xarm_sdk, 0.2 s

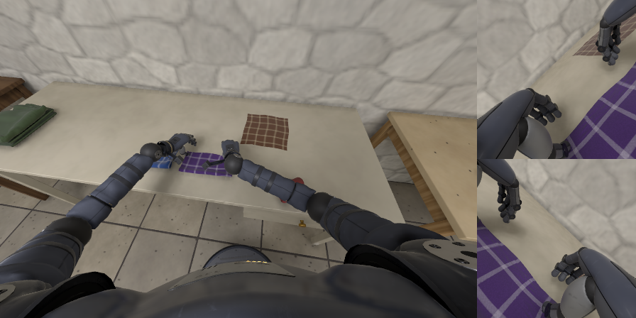R 591 10 834, 33 3 -94, 94 8 33, 42, tips 14 16 124, 21 73 126, 4 73 125, -13 74 122, -28 76 109. L 639 186 835, 28 -18 -94, -81 49 -33, 40, tips 15 -18 124, 21 -73 125, 4 -73 125, -12 -74 121, -28 -76 109. Base. Head -5 55. Camera 123 -6 1453, 57 -5 -82, -9 -100 0
right.set_servo_cartesian([590.7, 9.9, 833.6, 160.6, -0.1, 94.6])
right.set_gripper_position(372)
right.move_thumb(14.5, 16.0, 124.3)
right.move_index(20.9, 72.9, 125.8)
right.move_middle(3.7, 73.2, 125.2)
right.move_ring(-12.6, 74.0, 121.8)
right.move_little(-27.9, 75.7, 109.4)
left.set_servo_cartesian([638.7, 185.9, 834.8, -160.5, -0.2, -121.3])
left.set_gripper_position(352)
left.move_thumb(14.8, -18.2, 124.1)
left.move_index(21.1, -72.9, 125.3)
left.move_middle(4.1, -72.9, 125.1)
left.move_ring(-12.4, -73.6, 121.5)
left.move_little(-28.0, -75.5, 109.5)
base.move(0.0, 0.0, 0.0)
head.move(-5.0, 55.0)

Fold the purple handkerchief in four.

right.set_servo_cartesian([592.6, 9.8, 845.4, 161.6, 0.0, 94.6])
right.set_gripper_position(368)
right.move_thumb(14.6, 18.6, 124.3)
right.move_index(20.9, 74.9, 125.7)
right.move_middle(3.8, 73.4, 125.2)
right.move_ring(-12.5, 74.5, 121.7)
right.move_little(-27.8, 76.3, 109.4)
left.set_servo_cartesian([639.6, 185.1, 845.7, -161.4, 0.0, -121.3])
left.set_gripper_position(364)
left.move_thumb(14.4, -18.0, 124.5)
left.move_index(21.1, -73.9, 125.3)
left.move_middle(4.1, -74.8, 125.1)
left.move_ring(-12.4, -74.9, 121.5)
left.move_little(-27.9, -76.6, 109.4)
